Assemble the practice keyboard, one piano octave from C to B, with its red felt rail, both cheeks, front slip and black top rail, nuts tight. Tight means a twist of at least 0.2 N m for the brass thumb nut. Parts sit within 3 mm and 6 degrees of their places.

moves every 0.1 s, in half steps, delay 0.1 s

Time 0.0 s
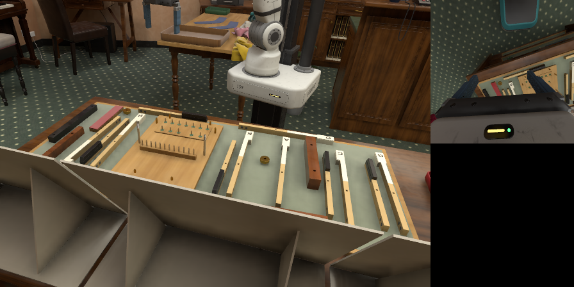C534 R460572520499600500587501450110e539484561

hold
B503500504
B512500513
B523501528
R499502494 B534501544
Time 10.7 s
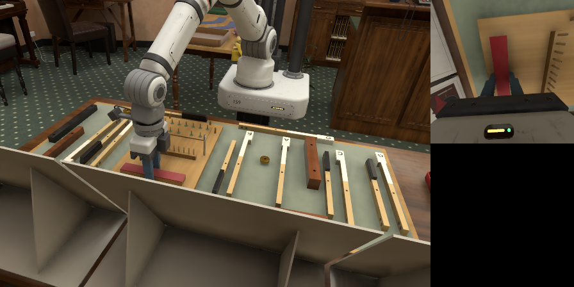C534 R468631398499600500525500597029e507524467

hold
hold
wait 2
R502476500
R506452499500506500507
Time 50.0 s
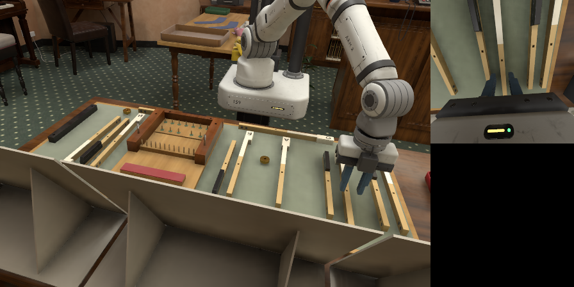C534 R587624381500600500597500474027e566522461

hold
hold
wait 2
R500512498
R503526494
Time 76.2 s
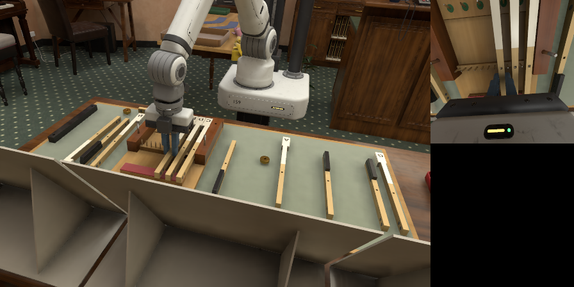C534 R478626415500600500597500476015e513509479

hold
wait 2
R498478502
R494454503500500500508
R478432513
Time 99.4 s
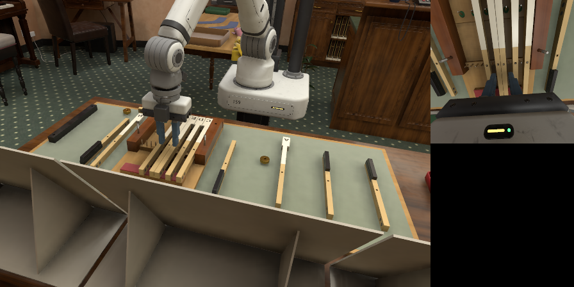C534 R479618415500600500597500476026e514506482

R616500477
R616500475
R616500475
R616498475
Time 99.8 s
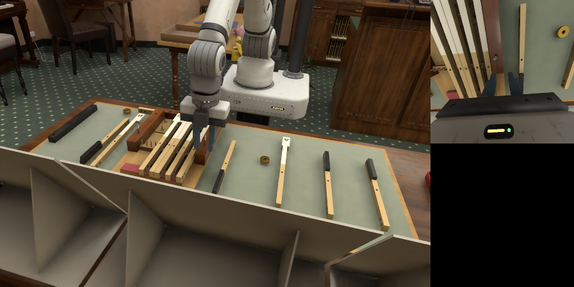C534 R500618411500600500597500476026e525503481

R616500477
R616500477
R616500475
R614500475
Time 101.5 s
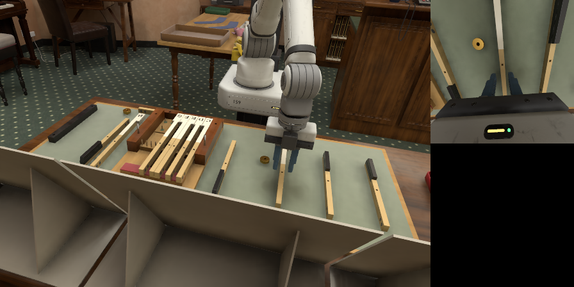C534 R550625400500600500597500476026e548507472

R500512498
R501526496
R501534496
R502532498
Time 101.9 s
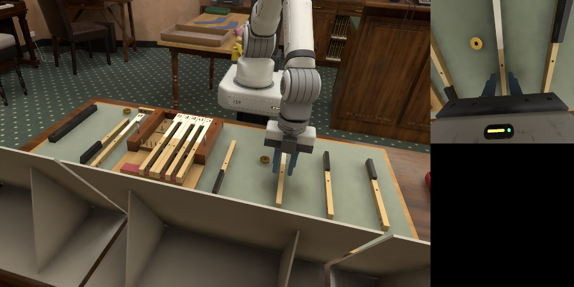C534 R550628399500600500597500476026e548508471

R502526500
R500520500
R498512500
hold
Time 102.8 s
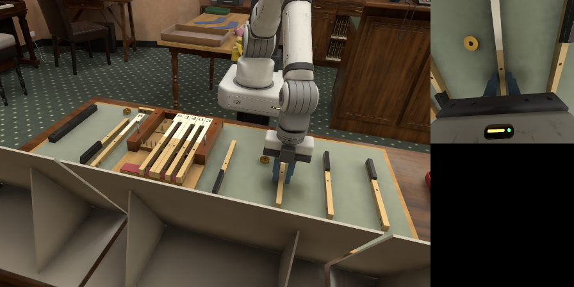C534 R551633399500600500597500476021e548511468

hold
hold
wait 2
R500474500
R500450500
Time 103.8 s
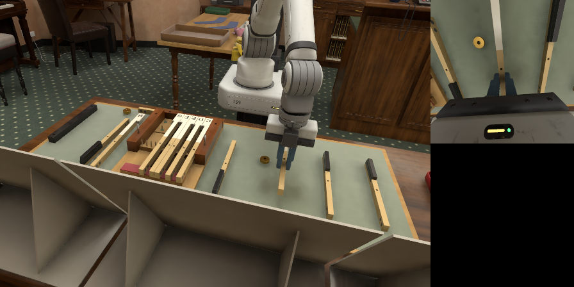C534 R550620399500600500597500476011e548506474

R423440516
R404464522
R392486524
R388496526
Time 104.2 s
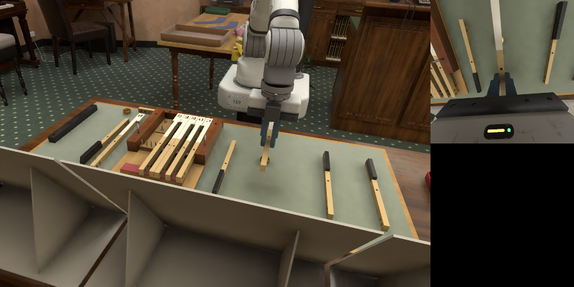C534 R536607402500600500597500476011e542500482

R388500526
R386500525
R388498526
R388498526
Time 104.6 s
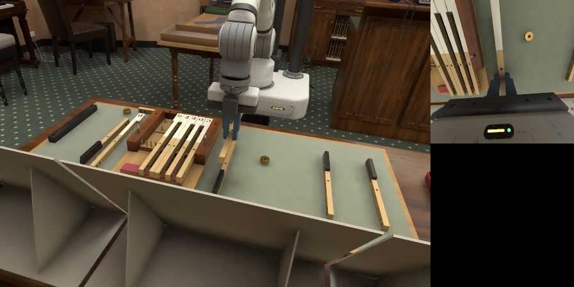C534 R513607407500600500597500476011e532499484

R388498526
R386500525
R386500525
R388502526
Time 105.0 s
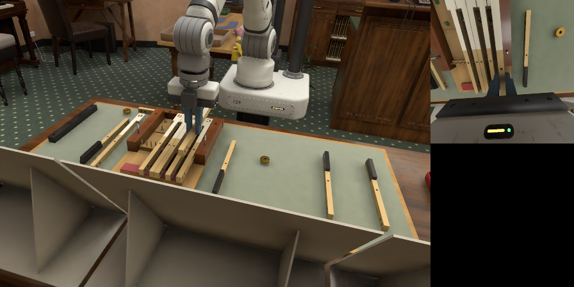C534 R493607412500600500597500476011e523501486

R392506526
R400516523
R423536518
R450552512
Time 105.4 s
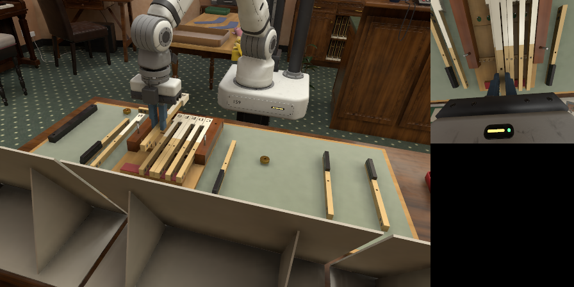C534 R468608418500600501597500476011e512504486

R475556505
R492546501
R500528502
hold
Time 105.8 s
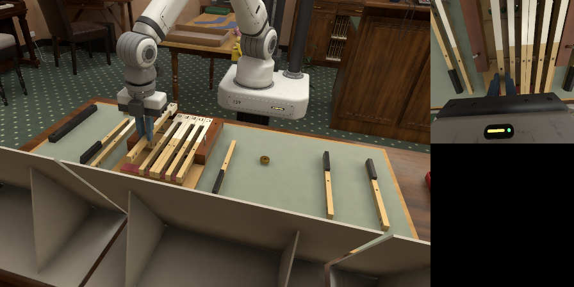C534 R461618419500600501597500476011e507509483

hold
hold
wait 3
R500500500
R500504502
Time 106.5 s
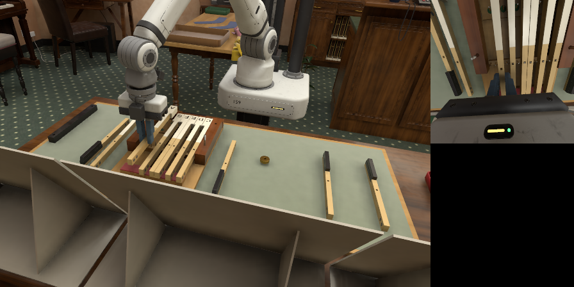C534 R461620419500600501597500476011e506510482

R500506502
R500508502
R502508502
R502510502
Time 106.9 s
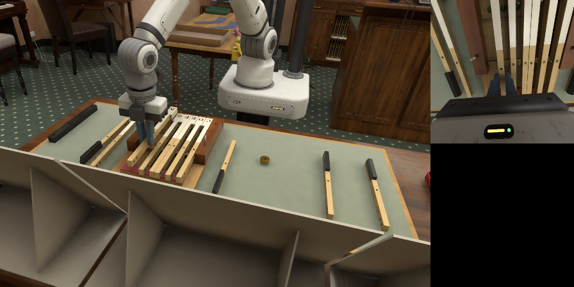C534 R461621419500600501597500476011e506510482

R500510500
R500510500
R500510500
R500508500
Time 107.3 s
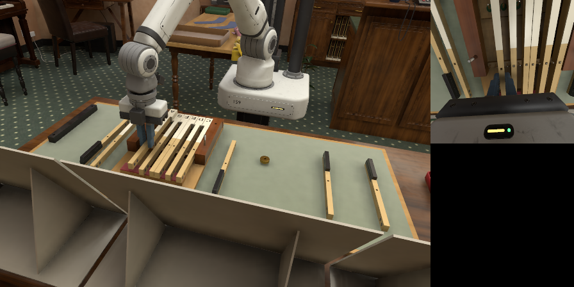C534 R461624420500600501597500476011e506511481

R500508500
R500508500
R500510500
R500510500
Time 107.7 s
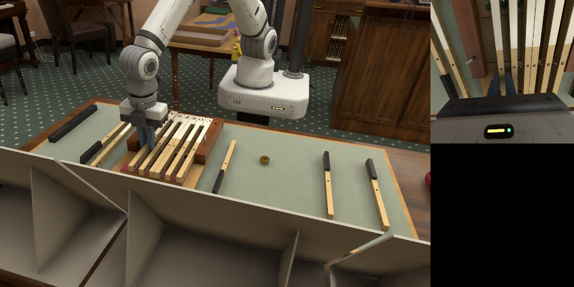C534 R461625419500600501597500476011e505512481

hold
R500502500
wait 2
R500502500500500500514
R500502500500500500506
hold
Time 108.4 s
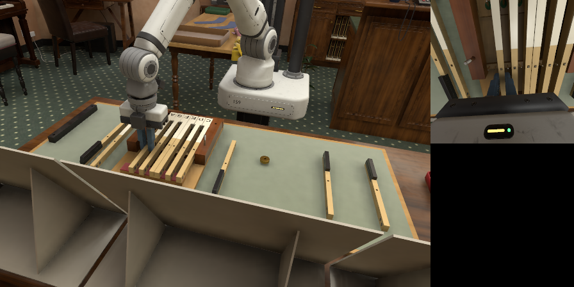C534 R461626419500600501597500476011e505512480

hold
hold
hold
R498480502
R492462503500500500505
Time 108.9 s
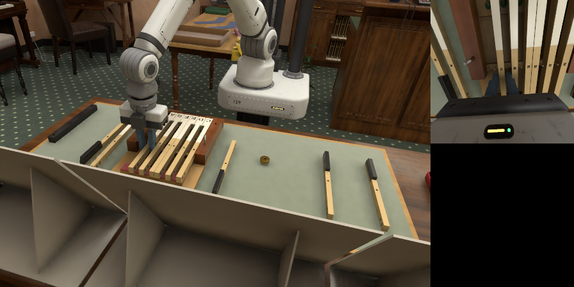C534 R461627419500600501597500476017e505512480

R464454509
R435464516498498500500
R411482520
R402496523
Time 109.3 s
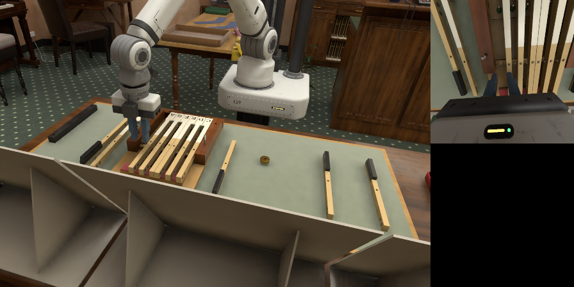C534 R455619421500600500597500476022e503511483

R404506522500498500500
R413514521
R444526513
R473530507
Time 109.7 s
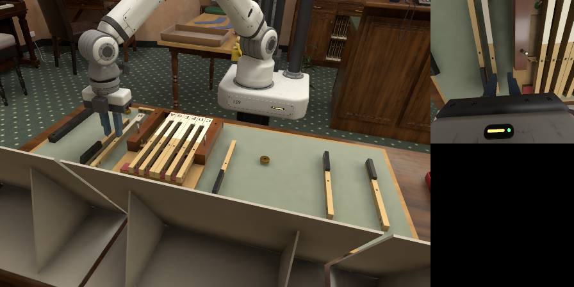C534 R436620426501600500597499478022e493517484

R496522501
R500508500
hold
hold
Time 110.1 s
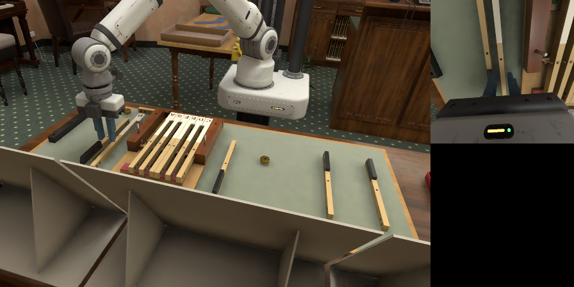C534 R433624426500600500597500478022e490520484

hold
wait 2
R500514500
R500526498
R500534498
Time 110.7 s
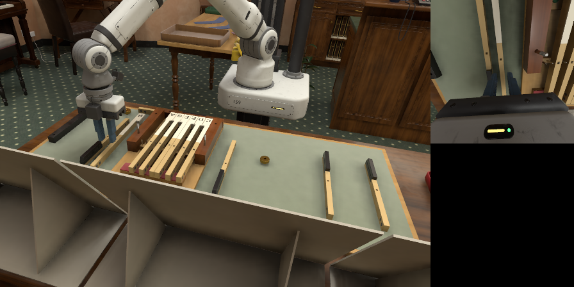C534 R433626426500600500597500478022e490520484

R498530498
R500526502
R500522502
R500512500
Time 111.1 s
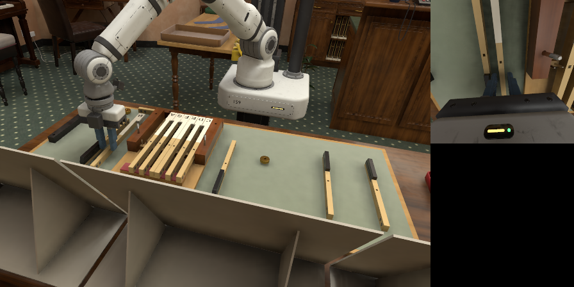C534 R433632426500600500597500478022e489523482

hold
hold
R500500500500500500478
hold
hold
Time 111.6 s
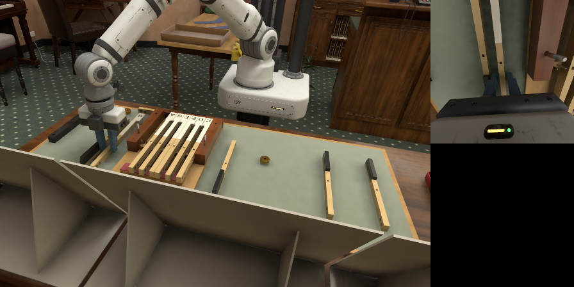C534 R433633426500600500597500478022e488524481

hold
hold
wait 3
R500474500
R502446500
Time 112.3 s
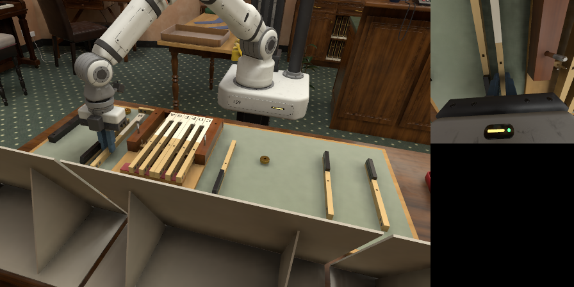C534 R433633426500600500597500478011e488524481

R504418501
R510408499
R525404491
R547414482
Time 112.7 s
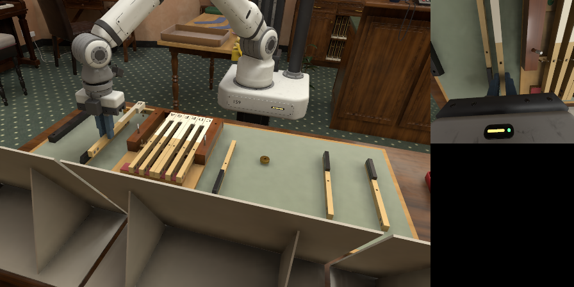C534 R433622426500600500597500478011e492518485

R574446473500502500500
R591486468500504500500
R580528472
R555552481
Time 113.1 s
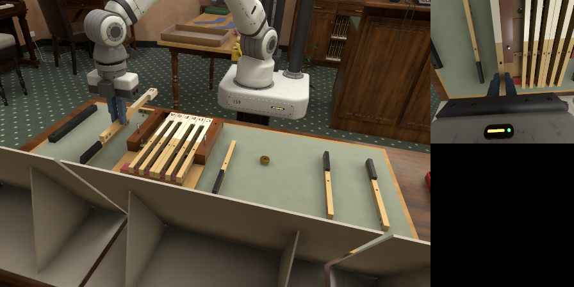C534 R446608421500600500597500476011e501510486

R527558492
R510550497
R502528500
R500510500
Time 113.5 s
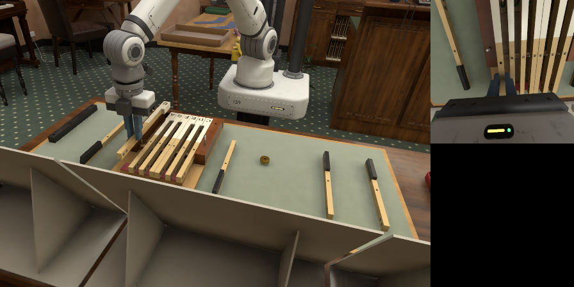C534 R454618418500600500597500476011e503512482

R500500500
hold
hold
hold
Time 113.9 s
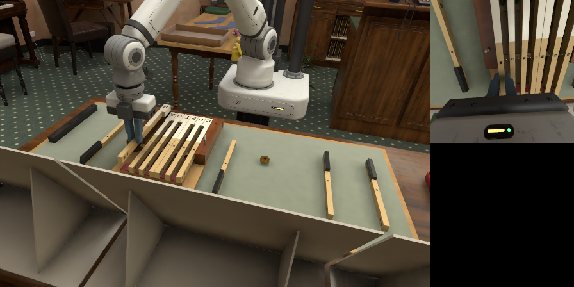C534 R454620418500600500597500476011e503512482

hold
R500500500
R500504500
R500506500
R500508500
R500508500
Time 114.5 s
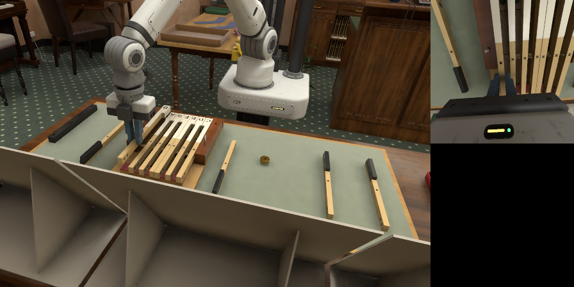C534 R454620418500600500597500476011e502513482

R500510502
R500510502
R500508500
R500508500
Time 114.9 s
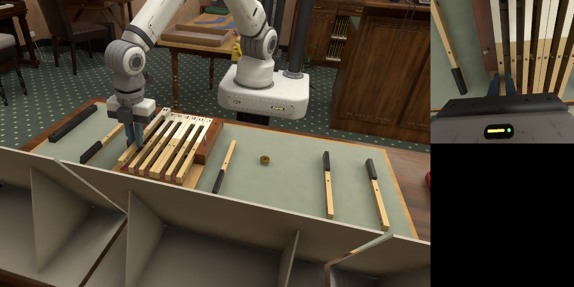C534 R454623418500600500597500476011e502513481

R500508500
R500510500
R500508500
R500508500
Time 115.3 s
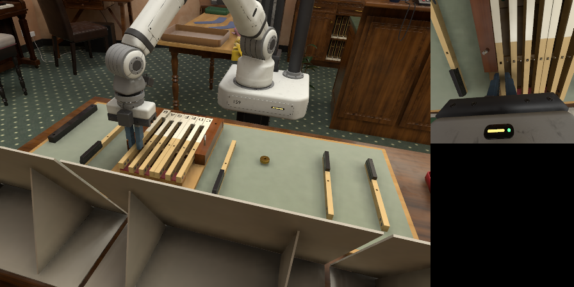C534 R454625418500600500597500476011e501514480

R500508500
R500508500
hold
hold
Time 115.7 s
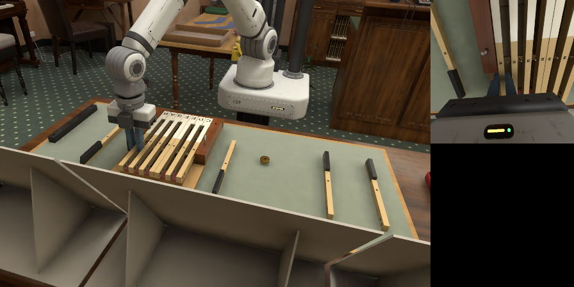C534 R454626418500600500597500476011e501515480

R500502502500500500514
R500502502500500500506
hold
hold
hold
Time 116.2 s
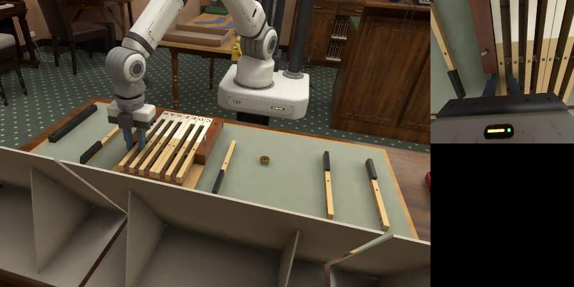C534 R454626418500600500597500476025e501515480

hold
R500500500
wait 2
R498480500
R492460503500500500507
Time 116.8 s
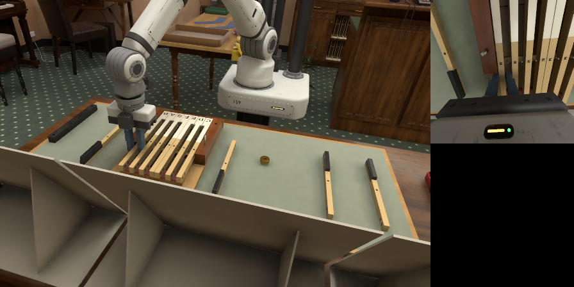C534 R454626418500600500597500476017e501515480

R464454513
R434464524
R409482530500502500500
R403494532
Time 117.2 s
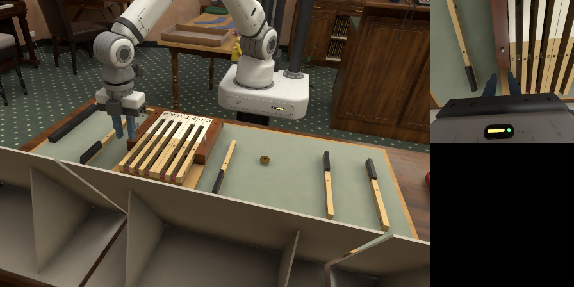C534 R445618421500600500597500476024e499514483

R403504534500502500500
R409510530
R439520520
R473528508500500500500
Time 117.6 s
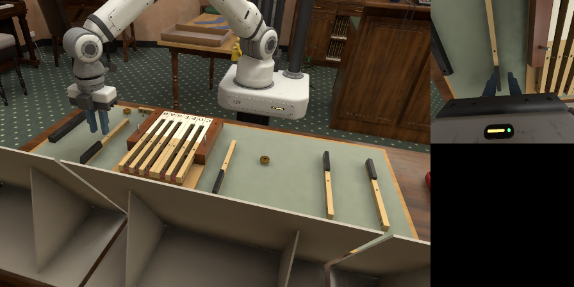C534 R428619427500600500597500475024e489520485

R496522501
hold
hold
hold
R500500500
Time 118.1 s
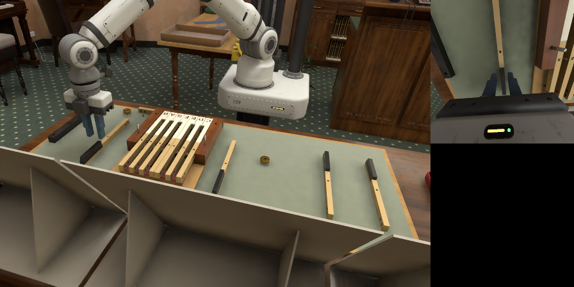C534 R425623428500600500597500475024e486523485

hold
hold
R500516500
R500530500
R500538500
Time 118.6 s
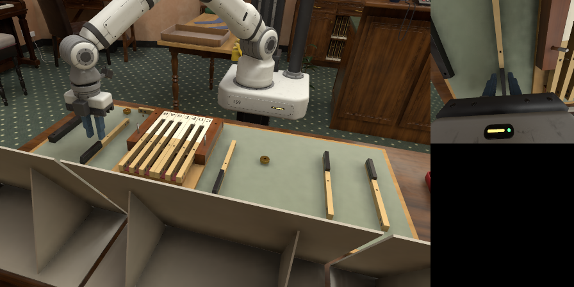C534 R425625428500600500597500475024e486523484

R500528500
R500516500
R500506500
hold
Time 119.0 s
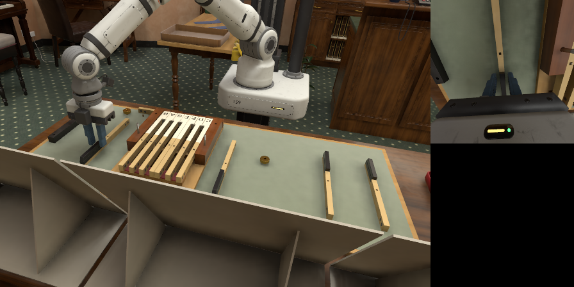C534 R424630428500600500597500475024e485526483

R500500500500500500476
hold
hold
hold
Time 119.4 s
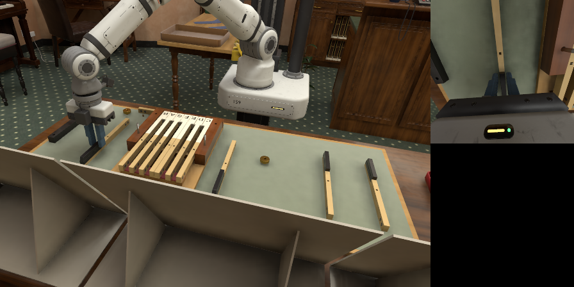C534 R424630428500600500597500475014e485526483

hold
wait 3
R500474500
R502448500
R504420501500506500500
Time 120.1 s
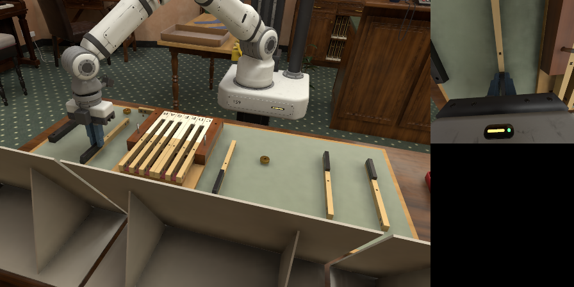C534 R424629428500600500597500475010e485526483

R512414502500516500500
R526416501500536500500
R542428502500554500500
R552448503500564500500
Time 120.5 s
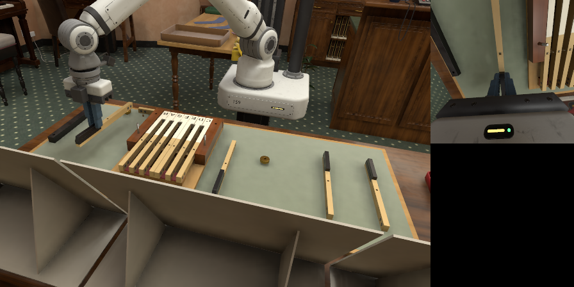C534 R426615428500600499595500467010e490518487

R552468503500568498500
R552484503500568498500
R552490503500570498500
R552494503500570500500
